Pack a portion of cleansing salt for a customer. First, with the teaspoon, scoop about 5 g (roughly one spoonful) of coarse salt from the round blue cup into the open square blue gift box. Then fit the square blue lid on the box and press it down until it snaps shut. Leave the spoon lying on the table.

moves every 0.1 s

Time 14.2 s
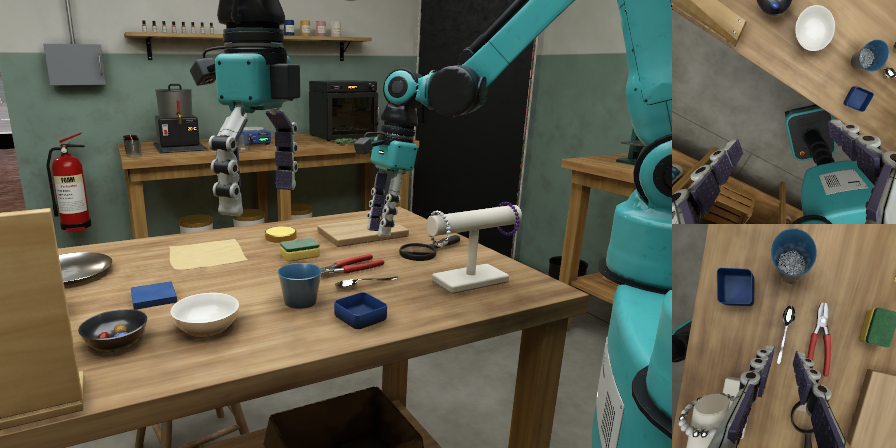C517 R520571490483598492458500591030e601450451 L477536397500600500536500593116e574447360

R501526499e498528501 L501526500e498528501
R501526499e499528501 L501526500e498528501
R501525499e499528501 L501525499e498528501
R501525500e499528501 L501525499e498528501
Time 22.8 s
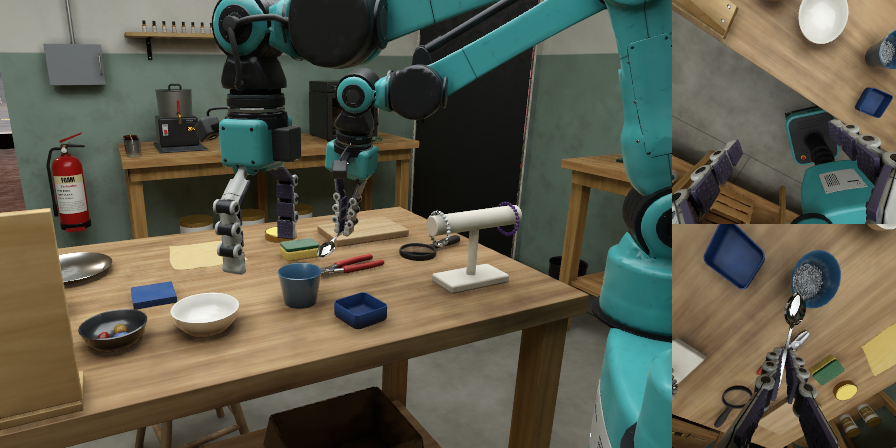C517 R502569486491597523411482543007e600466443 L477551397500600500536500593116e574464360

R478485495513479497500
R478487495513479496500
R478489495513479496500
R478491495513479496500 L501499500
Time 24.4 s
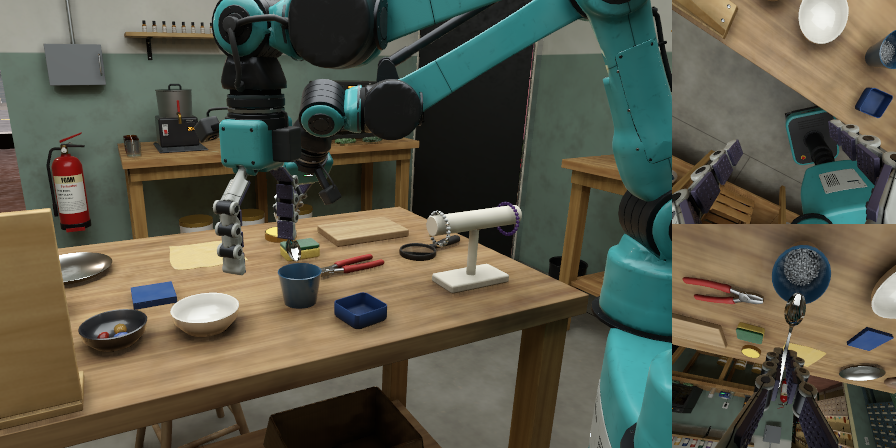C517 R475562480470578555412501452007e589469438 L477551397500600500536500593116e574464360

R498498499
hold
hold
hold
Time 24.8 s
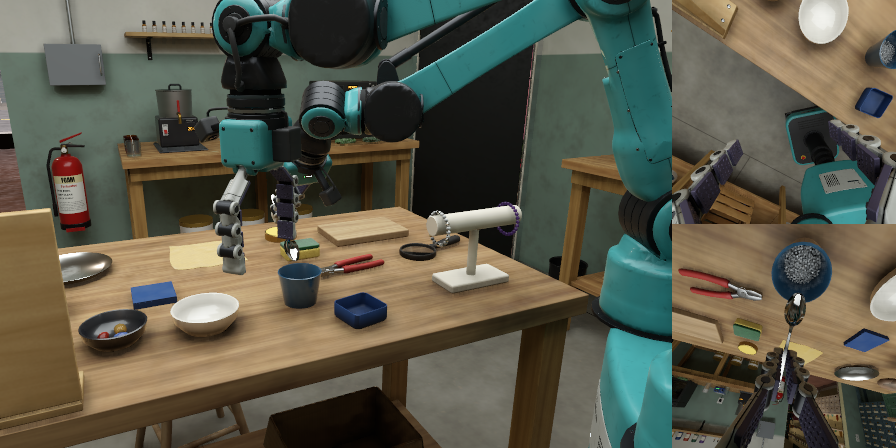C517 R474562480469577556414502449007e589469438 L477551397500600500536500593116e574464360

R502504498502500502500
R504510497505500503500
R506518494509500505500
R507524491511500506500
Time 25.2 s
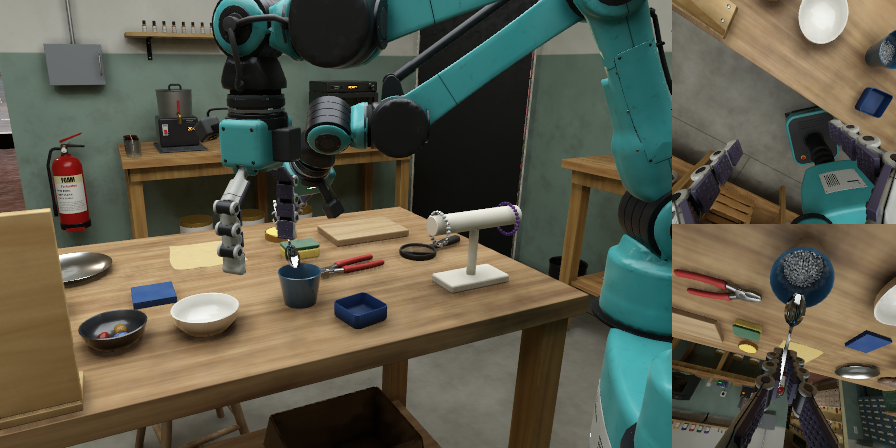C517 R475566479466572560414502449007e588470437 L477551397500600500536500593116e574464360

R507524491510500506500
R506521493507500504500
R505517496502500502500
R503514498499500500500
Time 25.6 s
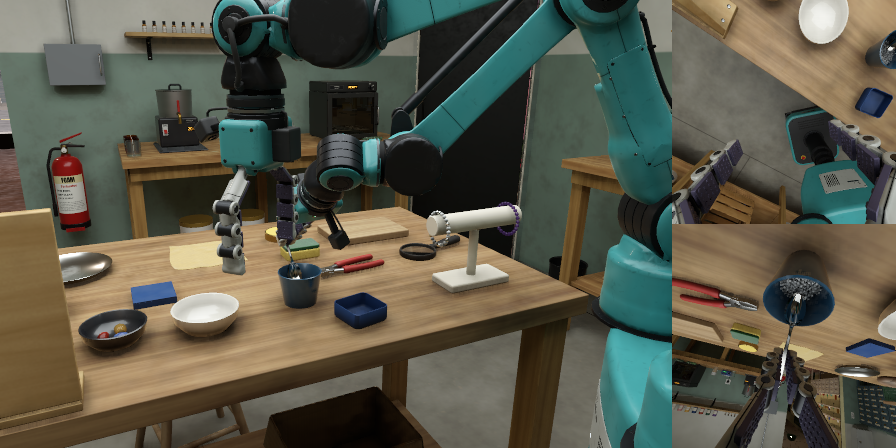C517 R477573477462566565414502449007e584472436 L477551397500600500536500593116e574464360

R502513499496500498500
R502512499493500496500
R502510498490500494500
R503509497487500492500
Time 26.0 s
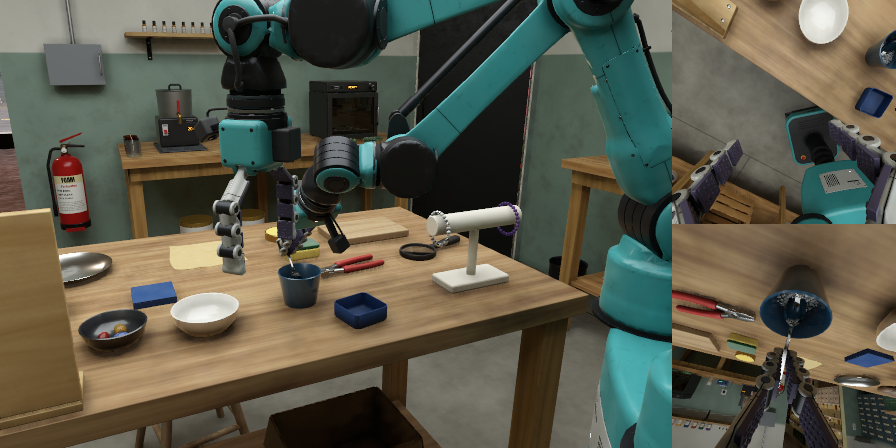C517 R477577477465571561414502449007e582473436 L477551397500600500536500593116e574464360

R503507497485500491500
R503505497483500490500
R502503500481500489500
R500502503480500489500
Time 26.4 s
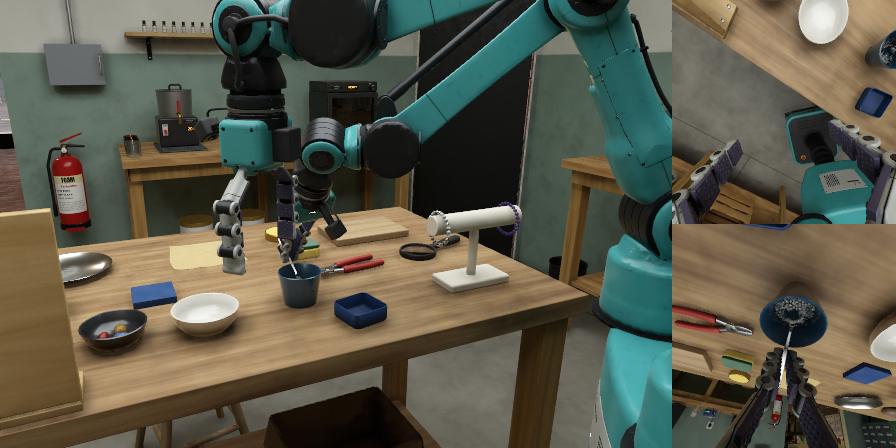C517 R477580476475586545414502449007e582473439 L477551397500600500536500593116e574464359

R498500506479500488500
R496500508478500488500
R496499508478500488500
R496500508478500488500
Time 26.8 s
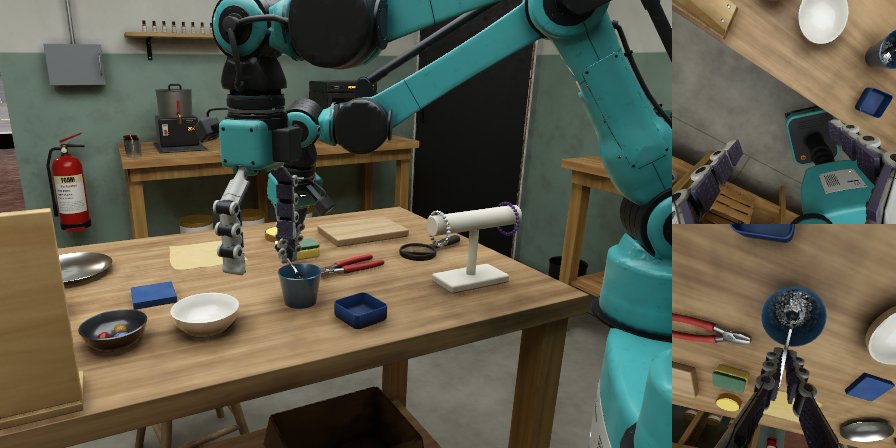C517 R476580478488596523414502449007e579475444 L477551397500600500536500593116e574464359

R497500508478500488500
R497501507478500488500
R498500506479500488500
R498499505479500488500
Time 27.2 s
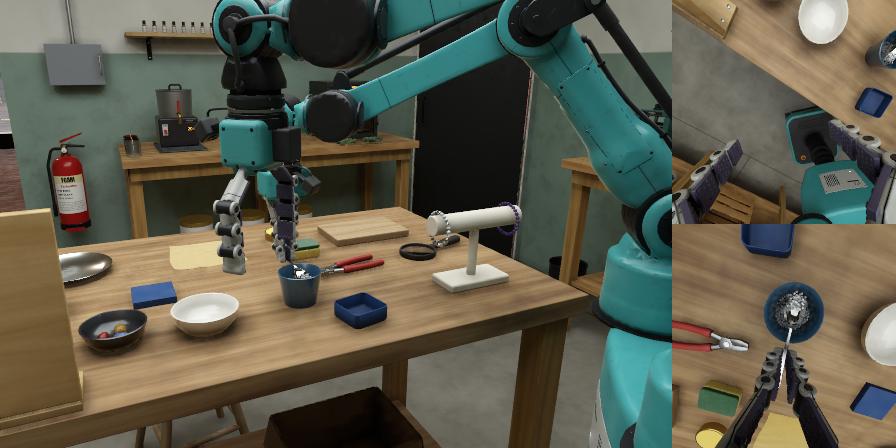C517 R475581480501600500414501448007e571482451 L477551397500600500536500593116e574464359

R499498504480500489500
R499497504481500490500
R500497503485500492500
R500497502488500494500
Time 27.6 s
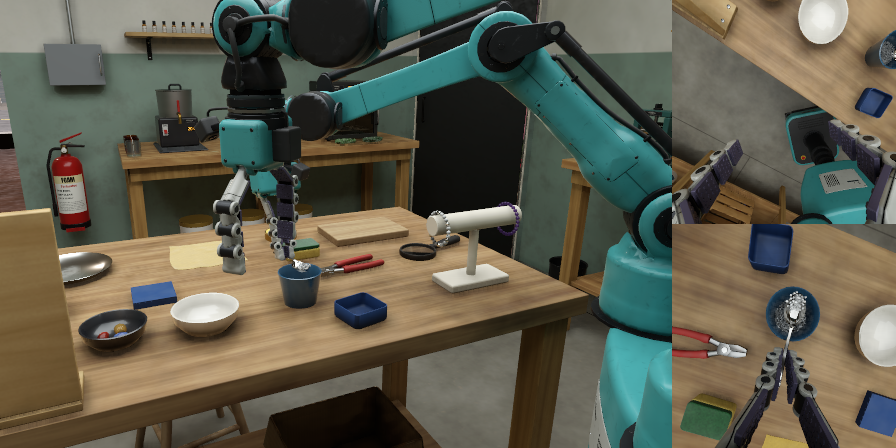C517 R474581482512597480414500448007e564490458 L477551397500600500536500593116e575464359

R501497500493500496500
hold
hold
hold
